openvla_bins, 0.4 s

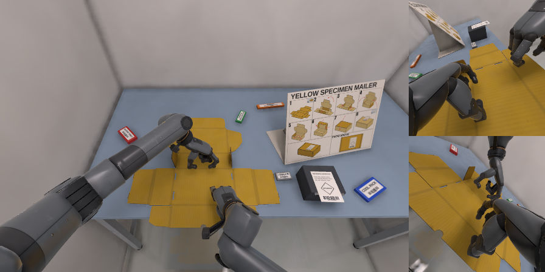R 52 243 663, 0 62 78, -21 -77 61, 25, tips 17 18 108, 27 75 109, 6 44 75, -13 41 67. L -7 125 767, 1 86 51, -98 10 -16, 25, tips 17 -17 107, 27 -75 109, 6 -44 75, -13 -40 67. Base. Head 0 50. Camera 1493, 0 -64 -77

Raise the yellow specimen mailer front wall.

103 158 121 153 133 141 69 128 128 128 128 128 128 128 128 128 128 128 128 131 131 132 128 128 129 68 128 128 128 128 128 128 128 128 128 128 128 128 128 128 128 128 128
